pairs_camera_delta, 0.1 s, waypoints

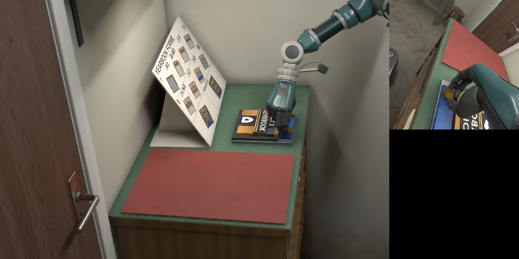R 278 -8 1974, 7 85 53, -42 51 -75, 13, tips 12 32 123, 23 68 127, 5 53 121, -10 43 56, -22 42 51. Base. Camera 1096, -9 -85 -52

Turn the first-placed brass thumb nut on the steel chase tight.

position x=+4 y=+0 z=-4 rotation rx=-0.9 ry=-7.5 rz=-5.6 grip=+5 thumb thumb_x=+0 thumb_y=-2 thumb_z=+0 index index_x=-1 index_y=+0 index_z=-1 middle middle_x=+0 middle_y=+8 middle_z=+2 ring ring_x=+0 ring_y=+0 ring_z=+0 little little_x=+0 little_y=+0 little_z=+0 | base forward=-1 left=+0 turn_left=+0.0
